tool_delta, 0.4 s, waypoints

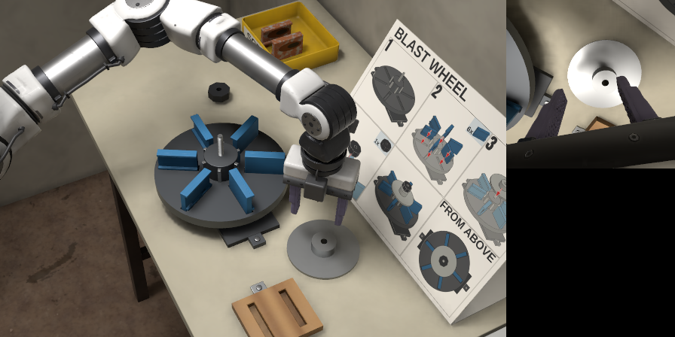R 104 959 793, -1 100 1, 95 1 -32, 64. Base. Camera 1036, 0 73 68, 100 0 0

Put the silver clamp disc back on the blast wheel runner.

R483520529500499496500
